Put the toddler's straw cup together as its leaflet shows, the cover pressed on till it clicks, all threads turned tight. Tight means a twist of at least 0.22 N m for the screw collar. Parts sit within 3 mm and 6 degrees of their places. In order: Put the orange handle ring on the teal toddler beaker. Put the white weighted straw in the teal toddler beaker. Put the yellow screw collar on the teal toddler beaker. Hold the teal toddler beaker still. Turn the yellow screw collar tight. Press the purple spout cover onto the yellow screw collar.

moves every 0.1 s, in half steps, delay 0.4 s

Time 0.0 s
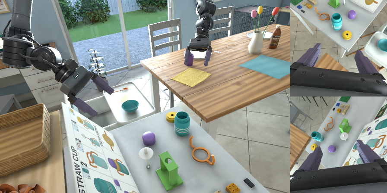C533 R460582374567572484460518410094e366542442 L554600467469572438418512555094e572496565

hold
R500496502 L499500496
R501488506498504498500 L500498488502496500460
R507468515491510494500 L499494464506488501460
R512442528481518487500 L495488436511480504460
R516416538474524483500e474530585 L494482409513474504500
R517398545469528480500e479532600 L493480391513468504500
R518392547469530478500e487530607 L493480385513466504500
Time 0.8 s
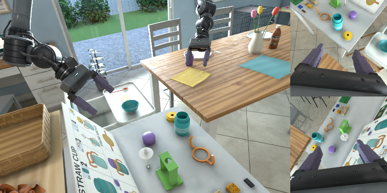C533 R460580375568571482458517411094e365542442 L554600465470573438416511554073e571497565

R515394546469530478500e499526608 L494480389513466504500
R513404542471528479500 L494478391513464502500
R509422537478524484500e505508566 L494478387513462502500
R505444524484516489500e495500527 L493478383511462502500
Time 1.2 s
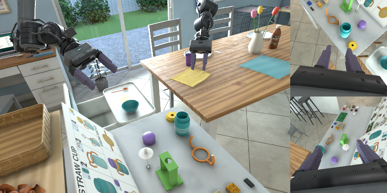C533 R464560384570556456444506418094e360548459 L552596444481578440406504535040e569508556

R502470510491508494500e490498502 L492476379509462502500
R501492504495504497500e491498496 L493478381508462500500
R500498502 L493478383506462501500
L493476385506460501500
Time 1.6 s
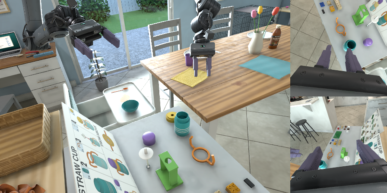C533 R466541393566537435430501429094e361552478 L551591420495583444400500508040e564521536

L493476385504460499500
L492478389502462498500
L495482405502468498500
L496486429500476498500
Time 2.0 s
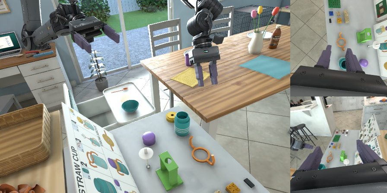C533 R466539394565533432428500431094e359552478 L549586394509586450402498479040e555526508

L500492459500486498500
L501500485500492500500
L503502495
L502502500
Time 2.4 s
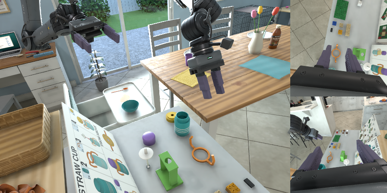C533 R466539394565533432428500431094e359552478 L548581371522587456411500455040e541520482

hold
hold
hold
hold
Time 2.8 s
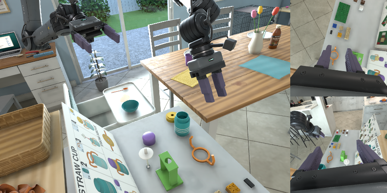C533 R466539394565533432428500431094e359552478 L548581367525587457413500450040e537517476

R500504500 L500504500e498508502
R500514500e500514498 L500514500e498518500
R500524500e500524498 L500524500e498526500
R500532500e500534498 L500532500e500534500
R500540500e500540500 L500542500e500540500
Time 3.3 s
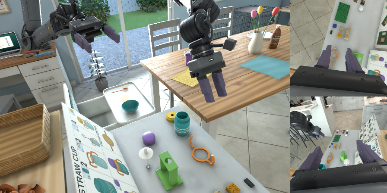C533 R466539394565533432428500431094e359552478 L548581367525587457413500450040e537517476

R500550500e498542502 L500550500e500542500
R500550500e498540502 L500550500e498542500
R500544500e498540502 L500544500e498542500
R500540500e500540500 L500540500e500540500
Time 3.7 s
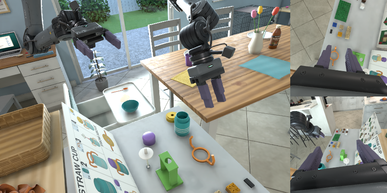C533 R466545394565533432428500431094e359556478 L548587367524587457413500450040e536522477

R500542500e500540500 L500540500e500540500
R500542500e500540500 L500540500e500540500
R500540500e500540500 L500540500e500540500
R500540500e500540500 L500540500e500540500
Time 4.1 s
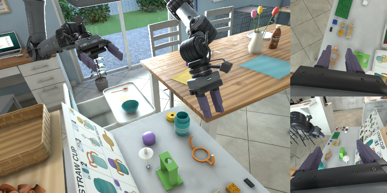C533 R466556394565533432428500431094e359565478 L548598367525587457413500450040e536532477

R500538500e500540500 L500538500e500540500
R500538500e502540500 L500536500e500540500
R500540500e500540500 L500538500e500540500
R500542500e500540500 L500542500e500540500
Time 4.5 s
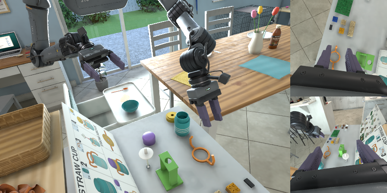C533 R466565394565533432428500431094e358574478 L548607367525587457413500450040e536540477

R500538500e500540500 L500540500e500540500
R500538500e502540500 L500538500e500538500
R500538500e500540498 L500538500e500538500
R500540500e500540500 L500540500e500540500
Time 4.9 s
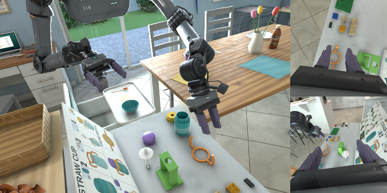C533 R466572394565533432428500431094e359583478 L548614367525587457413500450040e536549477

R500540500e500540500 L500540500e500540500
R500540500e500540500 L500540500e500540500
R500540500e500540500 L500540500e500540500
R500538500e500540500 L500538500e500540500
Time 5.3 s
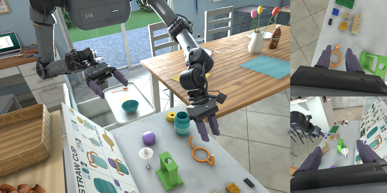C533 R466582394565533432428500431094e359592478 L548624367525587457413500450040e536558476

R500532500e502540498 L500532500e502540500
R500522500e503536495 L500522500e502534502
R500510500e502520498 L502512500e502518500
hold
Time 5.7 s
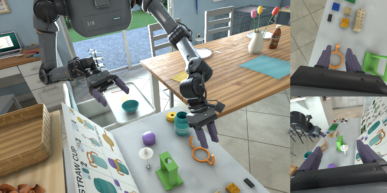C533 R466591394565533432428500431094e359601478 L548633367525587457413500450040e536567476

L500500500
hold
hold
hold
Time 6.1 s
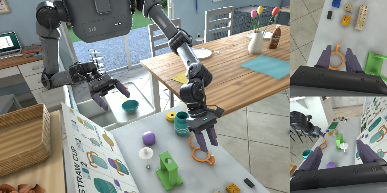C533 R466595394565533432428500431094e359608478 L548637367525587457413500450040e537574477

L502504498
L503512493
L505526487
L511538482
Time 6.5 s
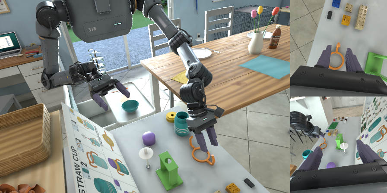C533 R466595394565533432428500431094e359608478 L548637367525587457413500450040e537574477

L512542477500500498500
L512540479
L507528486
L505514493
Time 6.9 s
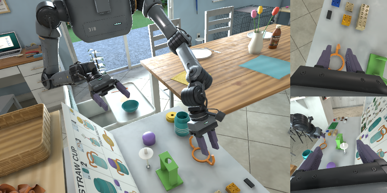C533 R466595394565533432428500431094e359608478 L549641365524587457413500450040e535573475

L504504497
hold
hold
L500502500500500500460
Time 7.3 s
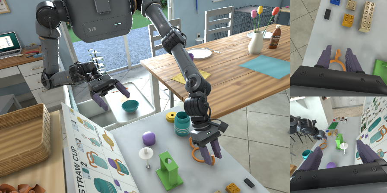C533 R466595394565533432428500431094e359608478 L551649362525587457413500450040e527568467

hold
hold
hold
hold
hold
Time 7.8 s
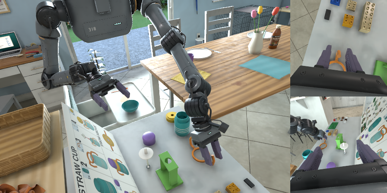C533 R466595394565533432428500431094e359608478 L551649361525587457413500450040e526567466

hold
hold
hold
hold
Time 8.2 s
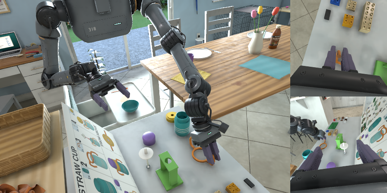C533 R466595394565533432428500431094e359608478 L551649361525587457413500450012e526567466

R504500499504498497500 L500486500
R508496498511494492500 L498468500
R514490497521488482500 L498436500
R520486498532484475500 L496410501496498503500
R526486499543480471500 L489410506488494511500
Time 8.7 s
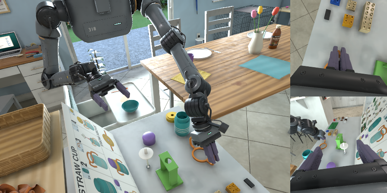C533 R466595394565533432428500431094e359608478 L551649361525587457413500450009e526567466

R528486498551476469500 L480424514481488516500
R527484501556474473500 L470434524470484524500e530558569
R527480501562472475500 L456438533456478537500
R529476502571470476500 L445440544448474547500
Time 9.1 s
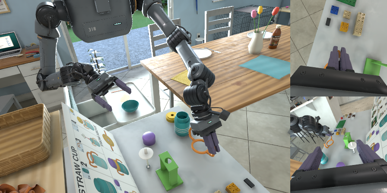C533 R469593393574534442434519427094e357606470 L550636362525586456414499450009e534568471

R531476502574468481500 L442438546448476555500
R531474500573468487500e557468417 L440436547449480561500
R529472500572468494500e550454414 L440434547449482563500
R527474503573466498500e528432405 L442434548452486567500
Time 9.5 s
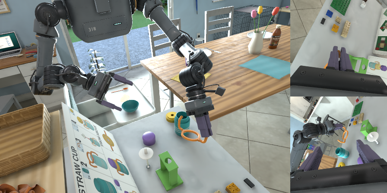C533 R476589393591533476459566437094e360602452 L542619368514575436426465442009e541580486

R522476500568466505500e520418404 L440434549457492570500e441554583
R518478496559470509500e525424420 L442434548459498571500e435548574
R514482497540478508500e524440444 L447436549463502569500e436538566
R508490500524488505500e514460467 L454444546469506561500
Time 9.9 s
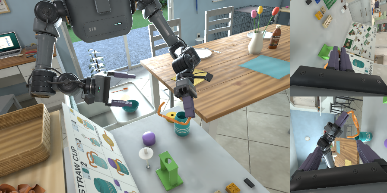C533 R483583394595527517478594476094e370594434 L529605379497549413462419455009e539596510

R502496502511494502500e501478484 L466460533478506545500
L478476521485504527500
L491488508493502514500
hold
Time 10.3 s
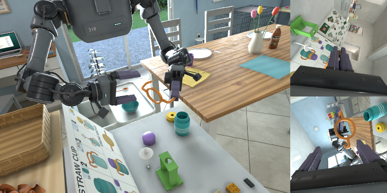C533 R486579393588520544474596509094e375578417 L517591389481517403509402481009e526606526

L500500500
hold
hold
hold
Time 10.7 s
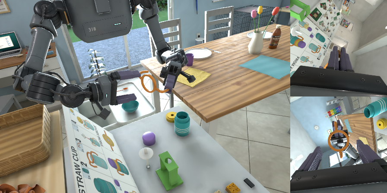C533 R486579393587519546473596511094e375575415 L513586393476504403527404489009e519609531

R504502501e498496498
R511502506e495494497
R523504512e502496498
R534506518e512502500
R539506523
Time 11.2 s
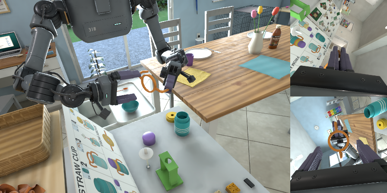C533 R486579393587519546474596511094e375576415 L513586393476504403527404489009e519609531

R539506523500502502500
R525506515500502502500
R514504507
hold
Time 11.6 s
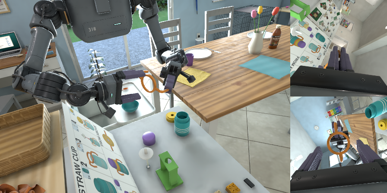C533 R491580396587519546474596511094e376575414 L513586393476505403527404489009e519609531

hold
R500500500500500500460
R500500500500500500460
R500500500500500500460
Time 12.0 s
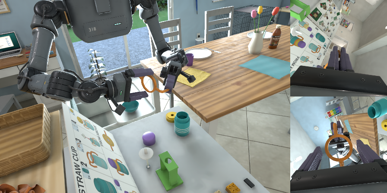C533 R497581399587519545473596511094e379577415 L513586393476505403527404489009e519609531

R500500500500500500460
R500500500500500500460
R500500500500500500490
R500500500500500500490
R500500500500500500490
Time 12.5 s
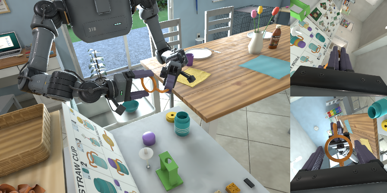C533 R497581399587519545473596511076e380577415 L513586393476505403527404489009e519609531

hold
hold
hold
hold
hold
hold
hold
L500500500500500500526
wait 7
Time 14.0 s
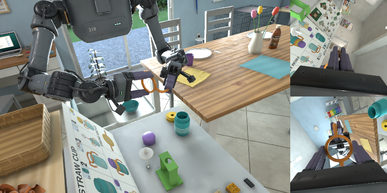C533 R497581399587519545473596511071e380577415 L513586393476505403527404489009e519609531

L499498506
L500498518
R502502500498500500500 L501498536502500498500
R504506501492498500500 L503498555504500491500
R513518505478494500500 L511506557510500480540
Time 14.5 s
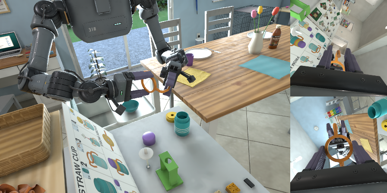C533 R497581399587519545473596511071e380577415 L513586393476505403527404489035e519609531

R527534511458490504500 L522516547519500464540
R540546515440484504500 L532526538528502447540
R546554515426478507500 L538532539534506436539e590456502
R548560517422472507500 L540536545540512433500e601444486
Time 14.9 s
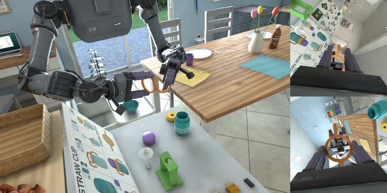C533 R498581399587520545473596508071e380576415 L513586401476507403524404488035e520608538

R548562515424466509500 L540536549542518434500e606434469
R548562515427460511500 L542534549544524436500e602426451
R546560515429454514500 L542532549545528440500e602408439
R542554514438454515500 L540530547543528449500e596394440
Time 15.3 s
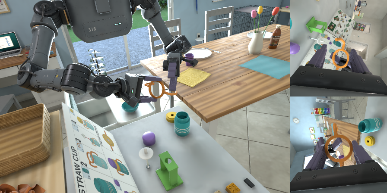C533 R504589402582538543472592472071e386570410 L518590410481529406494404472063e535602543

R535546511449458512500 L535528544541526459500e577400446
R529540511460464512500 L530524539536526466500e555410450
R524536509464464513500 L523520534535526471500e552400455
R526534509466464513500 L525518534534526475500e545392458
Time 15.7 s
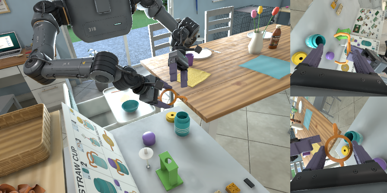C533 R515603405567566534483558421071e402559407 L527597420491563423445432451080e558586535

R528534509468464513500 L527516533534526475500e537390462
R525536511472464514500 L525518532533524479500e525400462
R520538508476468513500 L520514527527522484500e514420467
R515538505484478509500 L515510522520516488500e508446478
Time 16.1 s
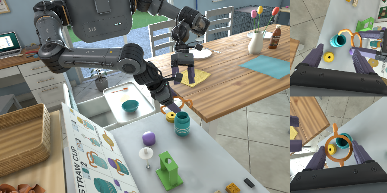C533 R523614408548584524510522403071e419550410 L535604430502585447417472452080e572564525

R507538503491490504500 L506504511511508494500e504468487
R500530500 Le500482492
R498518500500500500500
L500500500
